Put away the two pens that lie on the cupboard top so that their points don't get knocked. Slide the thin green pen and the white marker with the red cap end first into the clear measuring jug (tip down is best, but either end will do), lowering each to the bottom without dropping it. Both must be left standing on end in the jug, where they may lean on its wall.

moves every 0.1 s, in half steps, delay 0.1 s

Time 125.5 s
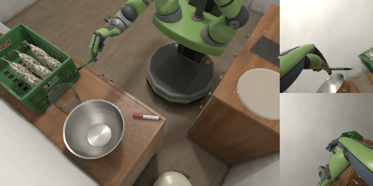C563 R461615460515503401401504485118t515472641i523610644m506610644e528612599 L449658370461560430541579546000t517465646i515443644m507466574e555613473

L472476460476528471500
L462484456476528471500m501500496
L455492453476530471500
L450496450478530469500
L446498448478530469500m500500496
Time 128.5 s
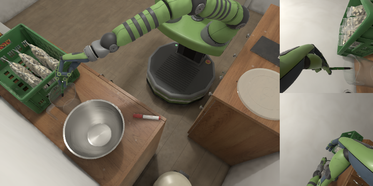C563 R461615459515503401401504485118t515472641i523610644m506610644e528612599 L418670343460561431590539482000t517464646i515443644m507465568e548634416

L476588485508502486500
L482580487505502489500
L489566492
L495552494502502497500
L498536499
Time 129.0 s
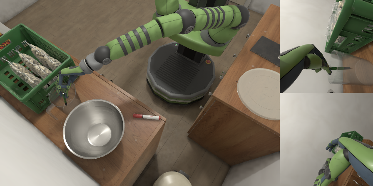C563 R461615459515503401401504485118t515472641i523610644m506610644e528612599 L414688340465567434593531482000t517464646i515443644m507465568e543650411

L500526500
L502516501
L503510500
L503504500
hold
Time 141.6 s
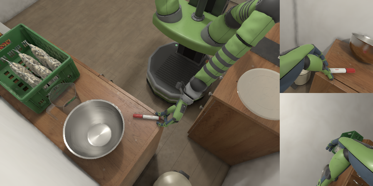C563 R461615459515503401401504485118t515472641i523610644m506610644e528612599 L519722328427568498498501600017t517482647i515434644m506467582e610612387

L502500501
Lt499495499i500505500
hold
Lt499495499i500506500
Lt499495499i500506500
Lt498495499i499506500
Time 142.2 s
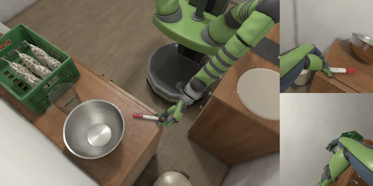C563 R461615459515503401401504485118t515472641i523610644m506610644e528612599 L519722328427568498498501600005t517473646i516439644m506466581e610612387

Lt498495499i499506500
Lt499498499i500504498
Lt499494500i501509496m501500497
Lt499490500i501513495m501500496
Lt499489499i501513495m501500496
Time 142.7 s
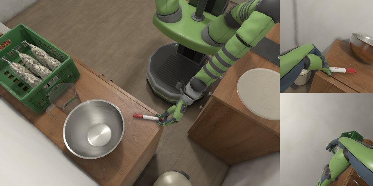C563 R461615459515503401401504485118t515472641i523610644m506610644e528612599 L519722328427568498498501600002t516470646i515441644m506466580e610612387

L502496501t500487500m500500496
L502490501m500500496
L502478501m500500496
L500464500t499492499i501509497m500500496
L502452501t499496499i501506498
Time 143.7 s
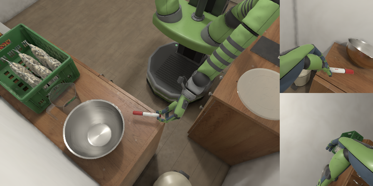C563 R461615459515503401401504485118t515472641i523610644m506610644e528612599 L519709329427568499498500600002t516471646i516442644m507466576e613605394

hold
hold
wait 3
L499498502
hold
hold
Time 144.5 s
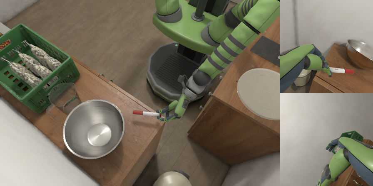C563 R461615459515503401401504485118t515472641i523610644m506610644e528612599 L519708329427568499498500600002t516471646i516442644m507466576e614605394

hold
L492492504498502499500
L483484507495504497500
L468474514487508494500
L455464519481510492500
L440452526475512487500
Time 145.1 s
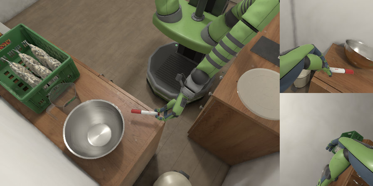C563 R461615459515503401401504485118t515472641i523610644m506610644e528612599 L515706330428570498501505600002t516471646i516442644m507466576e610603397

L425442533472514485500
L415434538467516484500i500505499m500500496
L409430539464518482500
L406428539462518481500
L404428542462520481500
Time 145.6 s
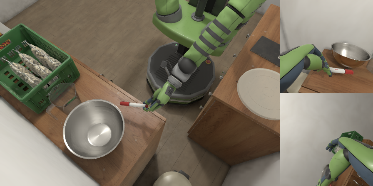C563 R461615459515503401401504485118t515472641i523610644m506610644e528612599 L499694336436576489514525596002t516470646i515441644m506466575e597598410

L404428542461520482500
L404426542461520482500m500500496
L406428544461518482500
L406426544462518481500
L406428544462520481500
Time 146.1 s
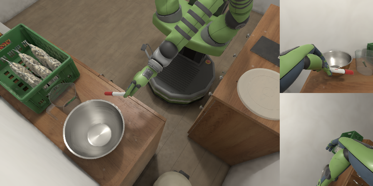C563 R461615459515503401401504485118t515472641i523610644m506610644e528612599 L479679344445580476532547582002t516470646i515441644m506466573e583597425

L404428542462520481500m501499497
L405430541461520482500
L405430541461520482500
L409432539461520482500
L411436535461520482500t499495500i501507498m500499497
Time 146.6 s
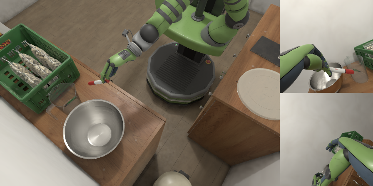C563 R461615459515503401401504485118t515472641i523610644m506610644e528612599 L458665352452579462551561561002t516470646i515441644m507465572e570600439

L414444528461518482500
L420454517461518482500
L428468505462520481500t499493500i500508497m501499496
L434480493462520481500t499494500i500507498
L442490481464520482500t499495500i500506498
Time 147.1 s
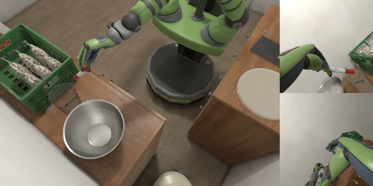C563 R461615460515503401401504485118t515472641i523610644m506610644e528612599 L441655355456573447567566534002t516470646i515441644m507465571e559608444

L444498475463520483500
L449502471464518485500t499493500i501508497
L454504472464518485500t499495500i501507498
L460504477470516486500i501506498
L466502479475514487500m500500498
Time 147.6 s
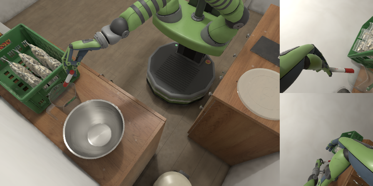C563 R461615459515503401401504485118t515472641i523610644m506610644e528612599 L429654349458563435579561508002t516470646i515441644m507465571e553617434

L475500483481510492500
L483500486485508494500
hold
hold
hold
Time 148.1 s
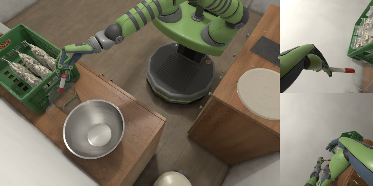C563 R461615459515503401401504485118t515472641i523610644m506610644e528612599 L424655346457557430582557496002t516470646i515441644m506465571e551621429

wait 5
L504496501
hold
hold
hold
L498508499501502496500
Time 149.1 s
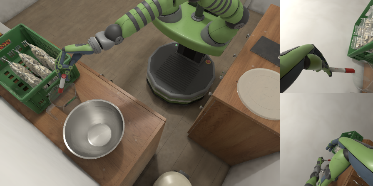C563 R461615459515503401401504485118t515472641i523610644m506610644e528612599 L424655346457557430582557495002t516470646i515441644m506465571e552621429

L492522497499502492500
L485542494498504486500
L477562494497506480500
L471576489496508478500
L469588485499508477500
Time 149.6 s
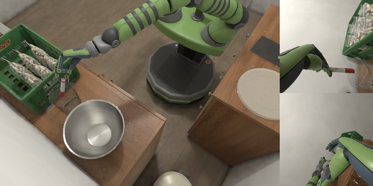C563 R461615459515503401401504485118t515472641i523610644m506610644e528612599 L421664344461560431588547492002t516470646i515441644m506465571e548628425

L468592483501506478500
L471592482503504482500
L475586483505502486500
L480578486504502491500
L488564489503502495500
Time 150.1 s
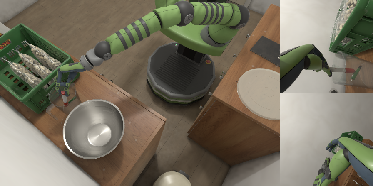C563 R461615459515503401401504485118t515472641i523610644m506610644e528612599 L414684341467566433593536490002t516470646i515441644m506465571e541647418

L493550495502502497500
L498536499
L503524500
L503516500
L503510502
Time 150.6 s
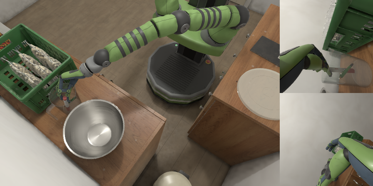C563 R461615459515503401401504485118t515472641i523610644m506610644e528612599 L413692340468568434593534490002t516470646i515441644m506465571e540652416

L502504501
hold
hold
Lt498495500
hold
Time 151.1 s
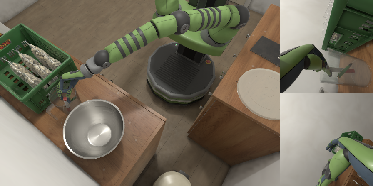C563 R461615459515503401401504485118t515472641i523610644m506610644e528612599 L413693340468568434593534490002t516470646i515441644m506465571e540653416

hold
hold
L504500501
L504502501
L504504501
L502506501
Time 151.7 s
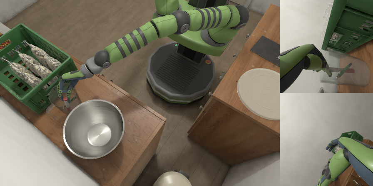C563 R461615459515503401401504485118t515472641i523610644m506610644e528612599 L413693340467568434593535490002t516470646i515441644m506465571e540653416

L502506501t499494500i501507498
L503498500500500500500t499492500i501508498m501499497
Lt499491500i501509497m501499496
Li501510497
hold
hold
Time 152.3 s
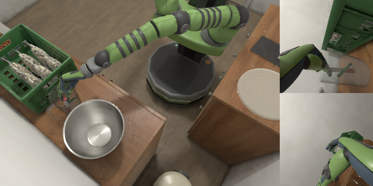C563 R461615459515503401401504485118t515472641i523610644m506610644e528612599 L413693340467567434593535490002t515469647i515441644m507465570e540653416

hold
Li501509497
Lt500496500i501504499m500500498
Lt500501500i500499500m500500499
hold
Lt500502500i500499500
Lt499503500i500498499m500500499
Lt499504500i500497499
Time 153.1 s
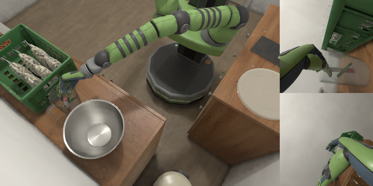C563 R461615459515503401401504485118t515472641i523610644m506610644e528612599 L413694340467568434593535490004t516471647i515439645m506465571e540653416

Lt498511500i500494499m500500503
Li500497500m501501507
Lt499508500i501500500
Lt499500500i501500500m500500507
L502494501t498495500i500505500
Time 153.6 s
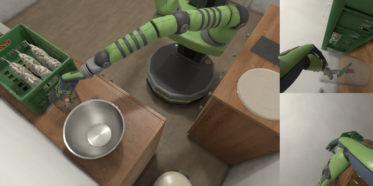C563 R461615459515503401401504485118t515472641i523610644m506610644e528612599 L413694340467568434593535490014t517480647i515435644m506467576e540653416

L502490501t499495499i500505500m500499505
L503482502t499496499
L503476502t499501499
L505464503t499508499i500497500
L507454505m500500502
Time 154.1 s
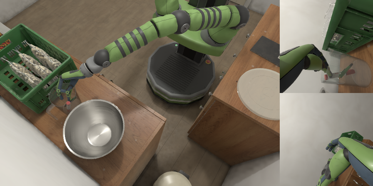C563 R461615459515503401401504485118t515472641i523610644m506610644e528612599 L413691340467568434593535490006t516474646i515439644m506466580e540652416

L513442509
L521434515m500500502
L535430523
L551428531
L570434540
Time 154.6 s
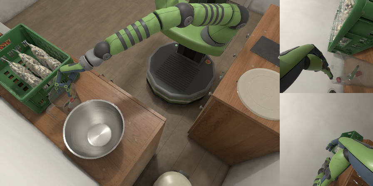C563 R461615459515503401401504485118t515472641i523610644m506610644e528612599 L417679343467567434593535489012t517478647i515436644m506467581e545637420

L586438548t499503498i500501500
L600446553t499509498i500496500m500499502
L609452557501498498500t499510498i500494500
L612458557t499509498i500496500
L610464556t499508498i500498500
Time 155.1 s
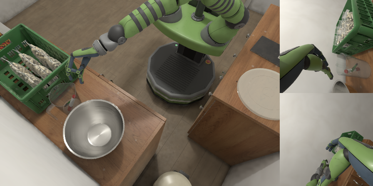C563 R461615459515503401401504485118t515472641i523610644m506610644e528612599 L435667354467567433593535489017t517481647i515432644m506466582e561610431

L601468547t499509498i500498500
L589474541t499514497i500492500
L570480532t499519496i500487500
L553486525t499522495i500484500
L536490515t499524495i500483500
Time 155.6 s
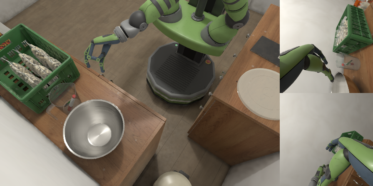C563 R461615459515503401401504485118t515472641i523610644m506610644e528612599 L454661363468567434593535490032t517491646i515421644m506466582e575597439

Lt498522498i500483500
Lt499517499i500483500m500501500
L504498501t499518497i500483500m500501499
Lt500516495
Lt500511497m500500499
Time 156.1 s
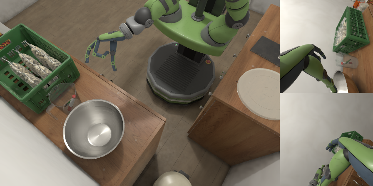C563 R461615459515503401401504485118t515472641i523610644m506610644e528612599 L457661364468568434593534490076t516521643i515393644m506467582e577596440

Lt500504499
hold
hold
hold
hold
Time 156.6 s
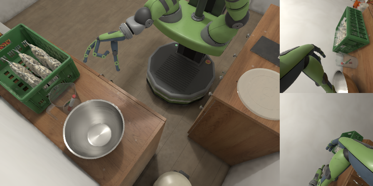C563 R461615459515503401401504485118t515472641i523610644m506610644e528612599 L457661365468568434593534490085t516528640i515390644m506466581e577596440

hold
hold
hold
hold
hold
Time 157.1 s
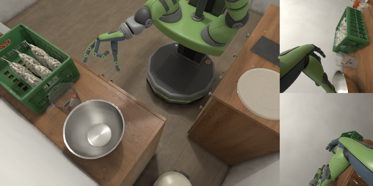C563 R461615459515503401401504485118t515472641i523610644m506610644e528612599 L457661365468568434593534490085t516528640i515390644m506466581e577596440

done
